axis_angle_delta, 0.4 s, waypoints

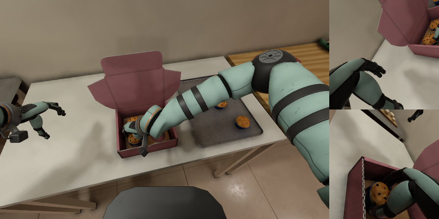R 349 114 51, 0 0 -100, 49 87 0, 50, tips 12 9 105, 20 71 105, 5 71 106. L 337 345 175, 0 0 -100, -99 13 0, 70, tips 13 2 104, 18 -80 105, 4 -81 105. Base. Head 0 50. Camera 104 2 572, 59 0 -81, 0 -100 0

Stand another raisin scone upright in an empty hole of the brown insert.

right position: 0.0 0.0 -1.4; rotation: 0.39 -0.88 0.27 0.1; gripper: 5.5; thumb: 0.0 -0.2 0.0; index: 0.0 0.3 0.0; middle: 0.0 0.2 0.0
left position: 0.0 -0.1 0.1; gripper: 7.0; thumb: 0.0 0.0 0.0; index: 0.0 0.0 0.0; middle: 0.0 0.0 0.0
base: 0.0 0.0 0.0
head: 0.3 -0.3
